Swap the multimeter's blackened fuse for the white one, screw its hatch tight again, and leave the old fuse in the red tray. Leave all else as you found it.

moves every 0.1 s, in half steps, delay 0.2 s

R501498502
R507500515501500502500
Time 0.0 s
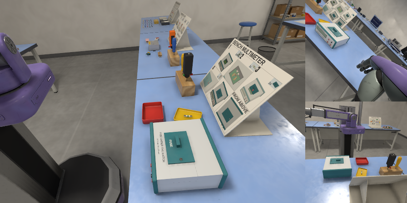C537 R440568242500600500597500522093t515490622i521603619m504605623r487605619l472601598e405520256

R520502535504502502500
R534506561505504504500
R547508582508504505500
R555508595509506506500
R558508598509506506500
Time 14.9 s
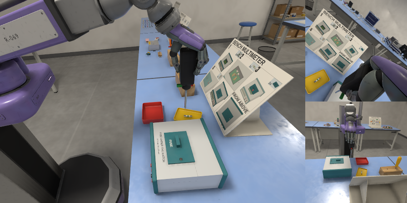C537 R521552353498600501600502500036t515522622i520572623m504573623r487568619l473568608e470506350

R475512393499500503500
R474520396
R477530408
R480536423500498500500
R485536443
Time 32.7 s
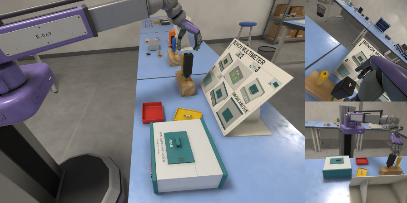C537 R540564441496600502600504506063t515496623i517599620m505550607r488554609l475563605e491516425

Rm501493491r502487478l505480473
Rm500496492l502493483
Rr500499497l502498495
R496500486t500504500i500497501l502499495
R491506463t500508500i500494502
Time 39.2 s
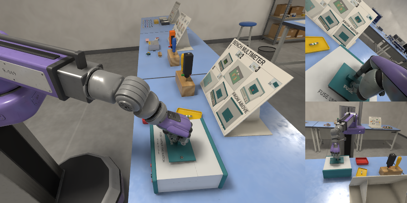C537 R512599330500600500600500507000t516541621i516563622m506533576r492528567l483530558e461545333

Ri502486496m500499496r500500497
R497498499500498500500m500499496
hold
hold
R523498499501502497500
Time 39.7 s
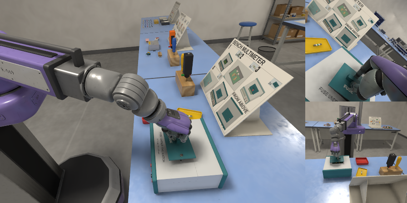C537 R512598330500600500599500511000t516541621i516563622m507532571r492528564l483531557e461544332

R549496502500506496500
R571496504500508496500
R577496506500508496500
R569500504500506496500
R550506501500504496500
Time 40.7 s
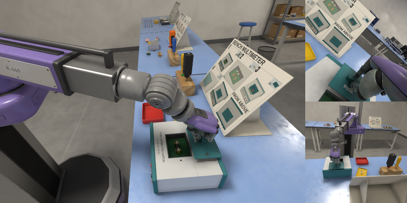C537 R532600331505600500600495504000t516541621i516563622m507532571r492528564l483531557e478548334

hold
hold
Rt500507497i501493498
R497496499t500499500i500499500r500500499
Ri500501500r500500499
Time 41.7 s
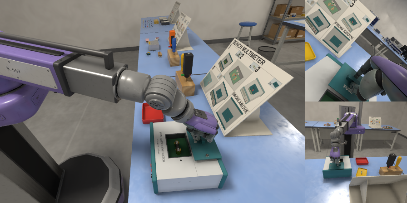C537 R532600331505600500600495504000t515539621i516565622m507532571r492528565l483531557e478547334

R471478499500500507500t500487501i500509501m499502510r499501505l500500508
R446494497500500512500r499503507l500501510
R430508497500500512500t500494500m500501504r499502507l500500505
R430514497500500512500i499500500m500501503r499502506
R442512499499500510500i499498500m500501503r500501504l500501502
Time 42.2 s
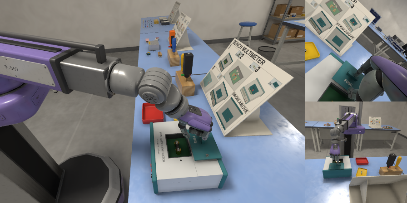C537 R523597331499600500600501504013t515526622i516575623m506534580r492531573l482531566e472544333

R463508497500500507500m500501503l500501505
R477506498i500497500m500501503
R487502499i500497500m500501503r500500501
R494500499m500501503
Rm500501503
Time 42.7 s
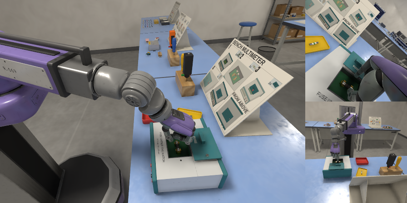C537 R513599330494600500600506504014t515524622i515572623m507535584r492532578l482532570e465544334

Rm500501502
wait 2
R498516501499500503500t500502500i501493499
R498534501t500504500i501492499
R498540501
R497534499t500504500i500499500
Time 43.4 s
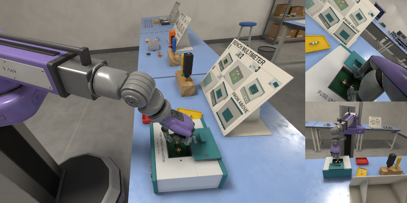C537 R513603330493600500600507504010t515526622i516565623m507536587r491532578l482532570e465547334

R497526499t500503500
R499518498t500503500
R500510500t500504500i500499500
hold
Rt500504501i500498500
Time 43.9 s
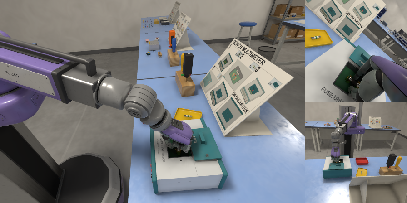C537 R513609330493600500600507504004t515531622i516564623m507536587r491532578l482532570e466552333

Rt499504500i500496499
Rt499504500i500495499
Rt500504500
Rt500504500i499507501
Rt500504500
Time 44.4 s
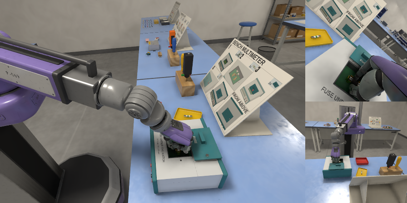C537 R513609330493600500600507504000t515536622i516560622m507536587r491532578l482532570e466552334

Rt500505500
Rt501504498i501496499m500500499r500499499
Rt501511495i502486498m500499496r500499496l501500498
R500500500t502518491i503480495m500498496l501499496
Ri502484495m500498496r500499496l502499496
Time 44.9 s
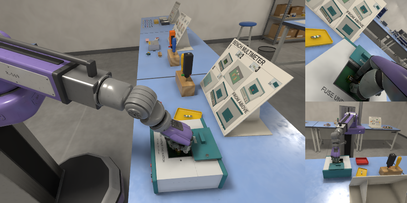C537 R513609330493600500600507504000t515539622i516564622m507537587r491531578l482532570e465552334

R500492500t503520492i503483495m500498496r500499496l502499496
R500480500m500498496r500499496l501499496
R500470500t502520491m500498496r500499496l501499496
R498468501i502485495m500498496r500499496l501499496
R498466501500496500500m500499496r500499496l501500497
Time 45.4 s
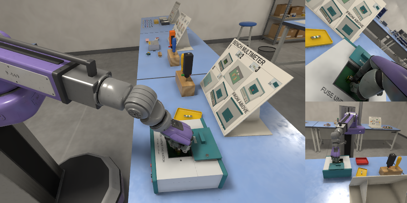C537 R513607330493600500600507504000t515540622i517558622m506535583r492530573l483531563e465550334

R498462504500490500500m500499496r500499496l500500497
R492462524502478499500m501499496r500499496
R484470553502460499500t503521490m501499496r500499496l500501498
R475478580503452498500m500499496r500500496
R469484597503452498500
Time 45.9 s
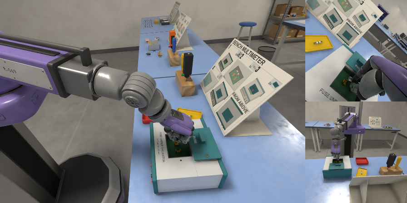C537 R512598334493600499599507515000t515540622i517558622m507534579r492528568l483530558e464543335

R468492606503450498500t504520491m500499496
R468500603503444498500m500499496r500501497
R467510601503440498500
R466520600504440500500m500499496
R464532596506440498500
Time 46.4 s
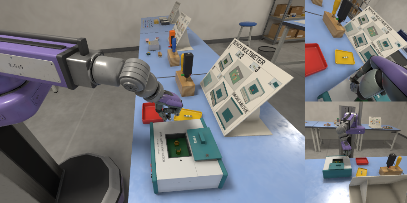C537 R504596358496600498582505557000t515540622i517558622m507533574r492529565l483531557e461542347

R463542595506440498500
R462550593505442497500
R465554586503446498500
R468550570504454500500
R476538548503466501500
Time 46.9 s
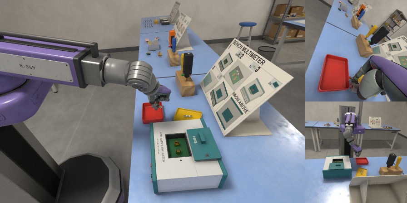C537 R495607384499600499539501592000t515540622i517558622m507532571r492529564l483531556e463552360

R485524529503480501500
R492514517502488499500
R495506508
hold
hold
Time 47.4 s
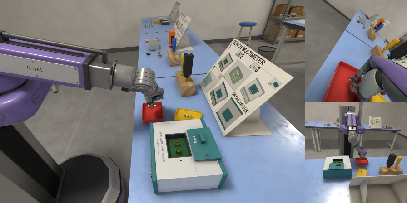C537 R491613392500600500522500598000t515540622i517558622m507532571r492529564l483531556e464557365

R500500500
hold
R500502500
R499512498t505521490i502486495
R499526498
R499536498
R499538498500498500500
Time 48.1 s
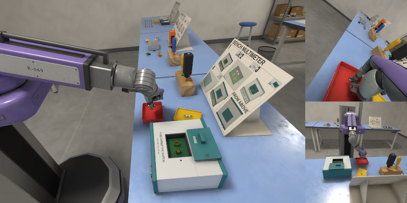C537 R491615392500600500522500598000t516540622i517558622m507532570r492529564l483531556e465560365

R497534499
R500528500
R500516500
hold
hold
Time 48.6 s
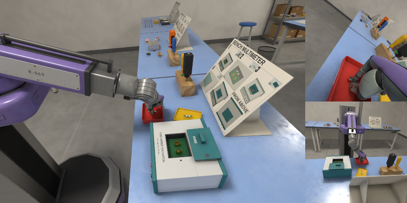C537 R491624392499600500521500598000t516540622i517558622m507532570r492529564l483531556e465566365

Rt502510496i501493498r500500499
R499498498t501500500i500499500r500500499l499500500
Rt500499500i500501500r499500500l499500500
Rr499500500l501500500
R500498500t500500499r500500501l501500500
R500494500t500499500i500501500r501500500
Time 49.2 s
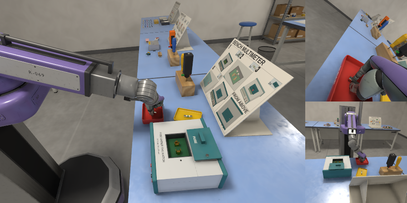C537 R491624392500600500521500598000t516538622i517560622m507532570r492529564l482531556e465566365

R500480500t500495500i499504501m500500501l500500501
R500466500t499490500i498509501m500501508r499501505l500499505
R508458497498494501500t499488500i498510501m500501506r499501506l500500509
R523456495497490499500m500503511l500500506
R554466492497486499500i500503500m500502507r500500506l500500506
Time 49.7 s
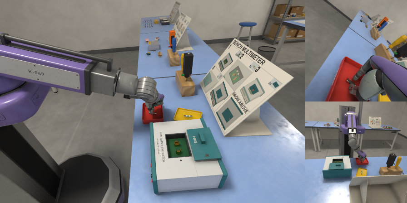C537 R491620392500600500521500598003t516531622i515566623m507533575r492529567l483530559e466561365

R582480488497486499500m500502505r500500505l500502507
R601492483497488502500m500501503r500500505
R604496481498492501500m500501503r499501503l500502504
R603496482497492499500l500501502
R599496485499492498500m500501502r500501501l500500502
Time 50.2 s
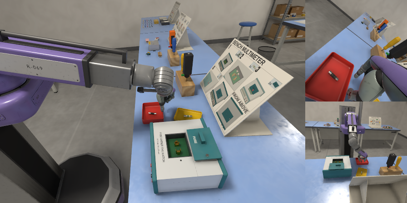C537 R509614389499600497510503599013t515525622i515571623m507535584r492530577l482532569e489558363

R590498485497492499500
R579500486497492499500
R557500490
R537498495499496498500
R519498497
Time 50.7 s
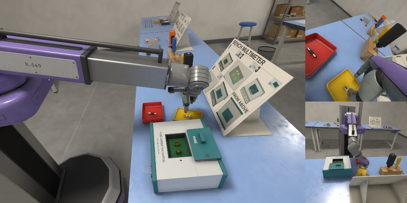C537 R532614386499600495503505600014t515524622i515571623m507536586r492531578l482532571e512558361

R511498498
hold
hold
hold
hold
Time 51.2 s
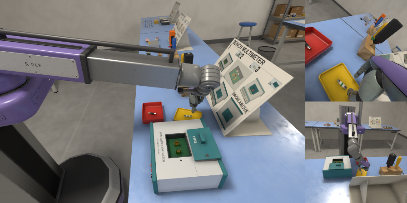C537 R537614385499600495502505600014t515524622i515571623m507536586r492531579l482532571e516558361

R491510496500512500500t500502500i500499500
R481522496500522500500t500505500i500496500
R478532495501526497500t500505500
R482534497501522497500t500505500i500495500
R489534498500514500500t500502499r500500499
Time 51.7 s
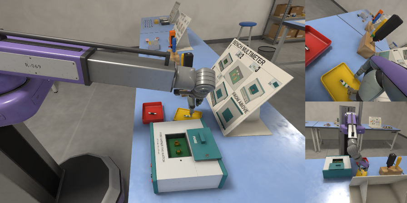C537 R534618385499600495514505599009t515528622i515568623m507536586r492531579l482532571e510561360

R494528499t500506498i501493499m500499497r500499496l501500497
R497520499t500499500i500499500m500500501r500500499l500501500
R497510499t500504499i500495499m500499499r500500498l500500499
Rt500498501i500502500m499500502r499500501l500500502
R499500498t500499501
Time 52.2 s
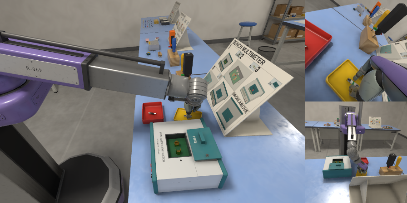C537 R533625384499600495520505598002t515532621i516563622m507536586r492531577l482532569e507567360

Rr500500501
Ri500503501
Rt500501500i499507501
Rt501507498i500501500m501500498r500500498l501500499
Rt501508498i500499500m501498496r500499496l502499497
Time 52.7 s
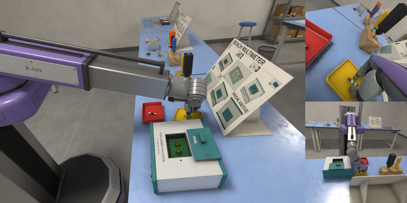C537 R533624384499600495520505598003t515531622i516563622m506536587r492531578l482532570e507567360

Rm501498496l502499496
Rt500502500m500498496r500499496l501499496
Rt499502500i500498500m500499496r500499496l501500497
Rt499503500i500497499m500499496r500499496l501500498
R499498498r500499496l501500498
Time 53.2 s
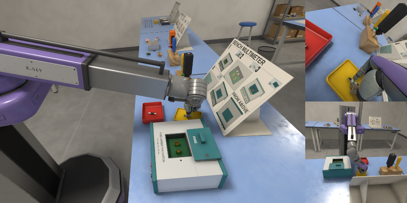C537 R533624384499600495520505598000t516538621i516563622m507534581r492530574l483531565e507567360

Rm500500497
Ri500498500r500500497
hold
hold
Rt500503499
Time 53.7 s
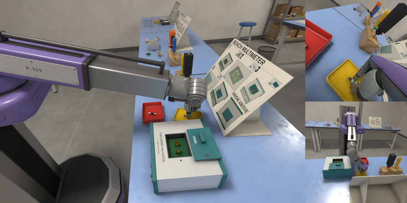C537 R533624384499600495520505598000t515540621i516562622m507534577r492529570l483531563e507567360

Rt500504499i500497499
hold
hold
hold
hold
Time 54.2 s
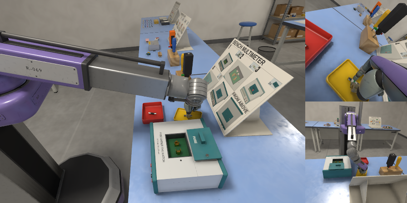C537 R533624384499600495520505598000t515541621i516561622m507534577r492529570l483531563e507567360

R498496501
Ri501496499
hold
R499496498t501504499
R499488498i500497500
R499482498
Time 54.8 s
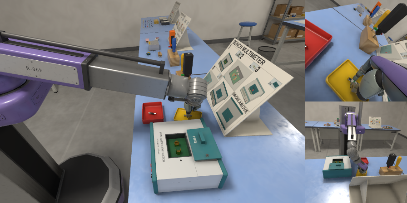C537 R533624384499600495520505598000t515540621i516561622m507534577r492529570l483531563e507567360

R497480495500502500500r500500498
R494482490500506500500
R487488475502512499500t500505499i500496499
R483494461502518499500
R481498455502522499500l500501500
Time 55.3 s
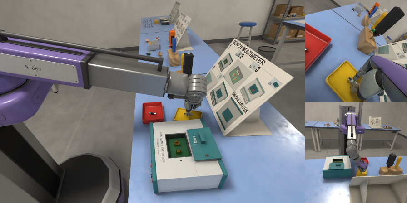C537 R532620382499600495524505597000t516541621i516561622m507534577r492529570l483531563e505563358

R483500461502520499500
R488504474502514499500
R493506485
R497510495
R499510498
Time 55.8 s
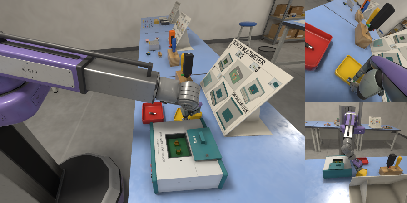C537 R529621374499600497537503593000t516541622i516561622m507534577r492530569l483531562e498564351

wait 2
R499506498
hold
R500506500
R500506500
hold
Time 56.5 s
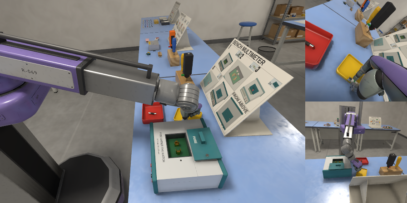C537 R529622374499600497537503593000t515541621i516561622m507534577r492530569l483531562e498565351

hold
R500508500
hold
hold
R500508500
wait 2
R499510498
hold
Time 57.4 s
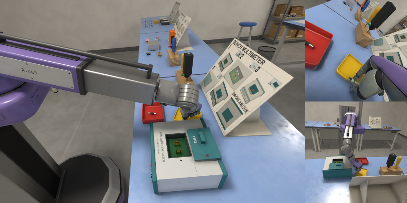C537 R529622374499600497537503593000t515541621i516561622m507534577r492530569l483531562e498565351

R500510500
hold
hold
hold
hold
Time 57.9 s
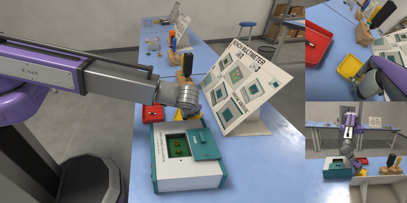C537 R529623374499600497537503593000t515540622i516562622m507534577r492530569l483531562e498566351

R498486501500504500500t501510496i501491498m500499499
R497466499500508500500t502515493i502486496m500499497r499500497l501500499
R497446499500518500500t502516493i502485496m500499496r500499496l501500497
R499434498500530500500m500499496l501500497
R498424497500542500500m500499496r500500496l501500497
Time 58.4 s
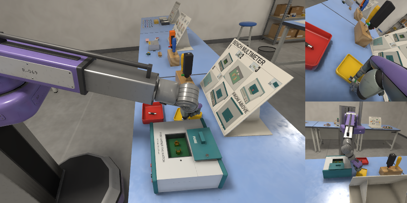C537 R528620374499600497540503591000t516541621i516561622m507534576r492529569l483531561e496561352

R495422492498550501500m500499496
R488428477498552501500r499500497
R479436459500552500500
R469450439500548500500
R461466423500544500500
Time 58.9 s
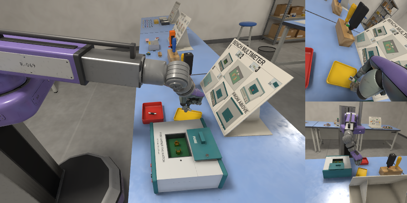C537 R527602371497600497572504569000t515541621i516560622m507532571r492529564l483531557e485546353

R458478415498538501500
R458488411498534501500
R459498410498534501500
R461504409498536501500
R470512415498538501500
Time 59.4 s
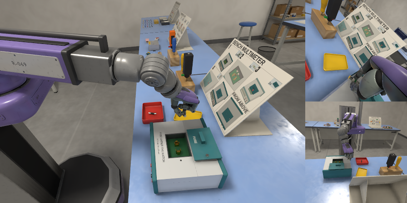C537 R517595349495600499593505536000t515541621i516560622m507532571r492529564l483531557e470541342

R478520424498538501500
R489524441498532501500
R496522460497524499500
R501516478497514499500
R500510488498508501500
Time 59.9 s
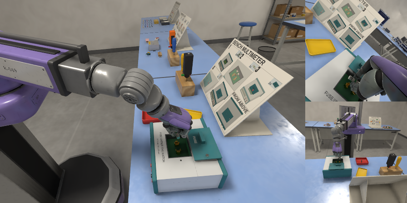C537 R512599332495600500600505507000t515541621i516560622m507532571r492529564l483531557e463545334

R500504496
hold
hold
R500500500t501514494m500500499
R500510500
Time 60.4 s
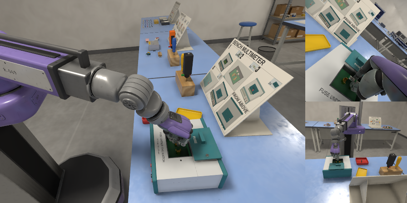C537 R512601330495600500600505504000t515541621i516560622m507532571r492529564l483531557e464546334

R500520500499498498500
R501524502
R500522500
R500518500
R500512500
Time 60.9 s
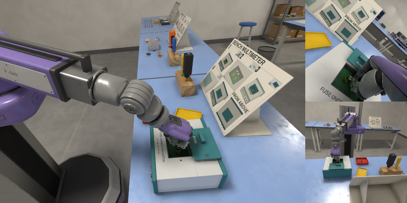C537 R512606330495600499600505505000t515541621i516560622m507533570r492529564l483531557e464550334

R500508500
R498506501
R498504501
R498504501
hold
